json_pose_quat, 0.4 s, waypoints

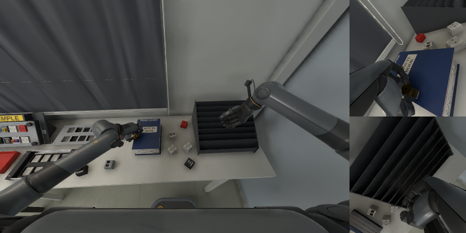R 500 -249 253, -3 87 -50, 2 -50 -87, 13, tips 17 32 123, 25 62 125, 6 61 125, -14 62 121. L 480 236 100, 0 0 -100, -81 59 0, 8, tips 16 -28 107, 25 -62 108, 6 -44 67, -13 -40 59. Base. Head 0 50. Camera 127 2 722, 64 0 -77, 0 -100 0
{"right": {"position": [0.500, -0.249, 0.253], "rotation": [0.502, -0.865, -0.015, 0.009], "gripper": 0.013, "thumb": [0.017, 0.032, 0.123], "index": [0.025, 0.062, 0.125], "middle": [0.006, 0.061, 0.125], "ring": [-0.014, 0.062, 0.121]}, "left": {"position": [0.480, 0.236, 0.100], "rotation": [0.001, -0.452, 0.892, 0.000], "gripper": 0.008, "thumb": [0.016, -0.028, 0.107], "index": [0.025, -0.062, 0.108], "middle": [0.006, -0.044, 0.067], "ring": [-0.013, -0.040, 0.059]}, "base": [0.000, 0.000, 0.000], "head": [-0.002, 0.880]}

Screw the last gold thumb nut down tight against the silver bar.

{"right": {"position": [0.500, -0.250, 0.253], "rotation": [0.502, -0.865, -0.015, 0.008], "gripper": 0.014, "index": [0.024, 0.062, 0.125]}, "left": {"position": [0.481, 0.232, 0.100], "rotation": [-0.002, -0.076, 0.997, -0.002], "gripper": 0.000, "thumb": [0.018, -0.034, 0.105], "index": [0.024, -0.054, 0.105], "middle": [0.006, -0.044, 0.064], "ring": [-0.013, -0.041, 0.058]}}
